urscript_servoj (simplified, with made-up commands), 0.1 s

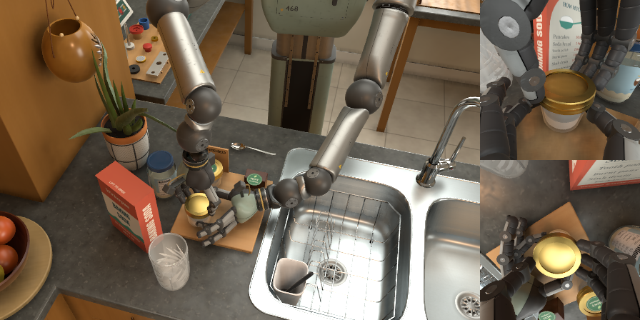R joints 102 22 -120 62 -72 20 -106, 665 -245 86, 1 -2 -100, -56 -83 1, 65, tips 0 -46 145, 23 33 147, 0 37 146, -23 29 146. L joints 47 -9 -36 33 -44 14 97, 673 -240 43, 28 -95 -16, -96 -28 1, 52, tips 0 40 144, 23 -78 145, 0 -30 146, -23 -78 145. Torso joints 805. Base. Camera 1390 -50 1062, -67 -8 -74, -13 99 0
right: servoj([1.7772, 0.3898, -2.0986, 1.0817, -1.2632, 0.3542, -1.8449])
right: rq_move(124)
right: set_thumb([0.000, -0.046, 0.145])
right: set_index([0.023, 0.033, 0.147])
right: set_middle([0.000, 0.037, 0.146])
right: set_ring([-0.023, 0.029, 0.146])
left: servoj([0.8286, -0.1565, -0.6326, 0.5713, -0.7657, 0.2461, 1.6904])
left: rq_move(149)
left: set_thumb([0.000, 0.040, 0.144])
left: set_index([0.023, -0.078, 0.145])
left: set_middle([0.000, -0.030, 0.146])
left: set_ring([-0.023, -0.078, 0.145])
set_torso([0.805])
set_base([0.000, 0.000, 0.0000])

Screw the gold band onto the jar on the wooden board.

right: servoj([1.7530, 0.3880, -2.0542, 1.0571, -1.3018, 0.3322, -1.3869])
right: rq_move(153)
right: set_thumb([0.000, -0.023, 0.142])
right: set_index([0.023, 0.022, 0.145])
right: set_middle([0.000, 0.022, 0.144])
right: set_ring([-0.023, 0.021, 0.144])
left: servoj([0.8235, -0.1546, -0.6294, 0.5855, -0.7634, 0.2358, 1.6908])
left: rq_move(179)
left: set_thumb([0.000, 0.009, 0.136])
left: set_middle([0.000, 0.014, 0.126])
set_torso([0.804])
